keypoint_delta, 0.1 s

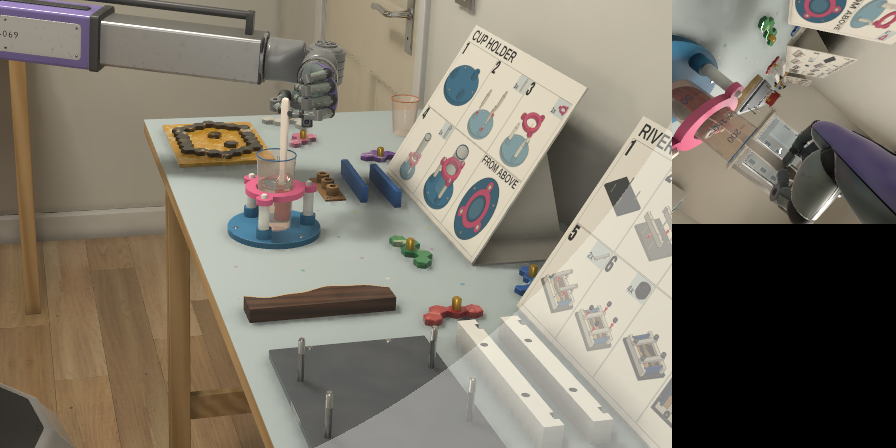R -62 470 1619, -70 2 -71, 71 0 -70, 0, tips 18 37 104, 19 58 104, 7 33 70, -8 29 64, -17 31 56. Base. Camera 659, 2 37 93, 100 -4 0

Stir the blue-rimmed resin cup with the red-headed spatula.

R473500482500500501500500501t500503497i501494496m500500500r500500499l501500501 B500500500
